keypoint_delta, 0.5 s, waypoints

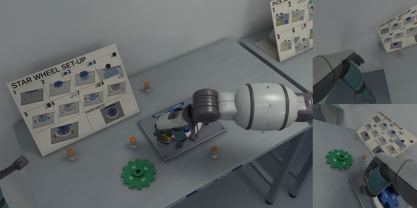R -3 887 648, 0 100 0, -89 0 45, 23, tips 22 28 153, 23 88 154, 9 54 93. L -407 631 310, -1 100 0, 75 0 -66, 119, tips 22 14 152, 30 -130 154, 6 -130 154. Camera 946, -4 72 69, 100 6 0

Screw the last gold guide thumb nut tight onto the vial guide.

R488499532505501499496501501t500500500i499501500m500500500 L500500500
